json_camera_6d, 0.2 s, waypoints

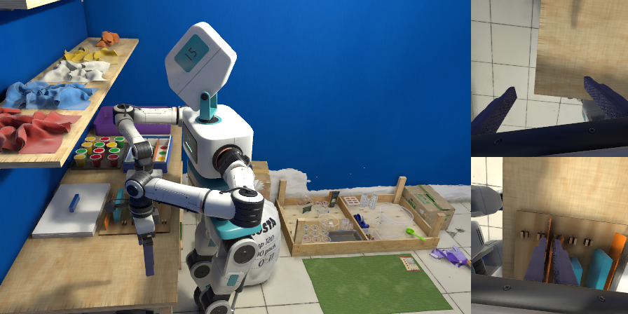R -350 202 1416, -5 88 48, -99 1 -11, 14. L -274 302 1093, -5 88 47, -37 -45 81, 128. Base. Camera 956, 5 -88 -47
{"right": {"position": [-0.350, 0.202, 1.416], "rotation": [0.104, 0.481, -0.871, -0.993, 0.009, -0.114], "gripper": 0.014}, "left": {"position": [-0.274, 0.302, 1.093], "rotation": [-0.928, 0.135, -0.347, -0.369, -0.453, 0.811], "gripper": 0.128}, "base": [0.000, 0.000, 0.000]}

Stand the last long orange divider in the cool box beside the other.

{"right": {"position": [-0.347, 0.210, 1.413], "rotation": [0.105, 0.474, -0.874, -0.993, 0.009, -0.114], "gripper": 0.014}, "left": {"position": [-0.274, 0.302, 1.093], "rotation": [-0.928, 0.135, -0.347, -0.369, -0.454, 0.811], "gripper": 0.128}, "base": [0.000, 0.000, 0.000]}
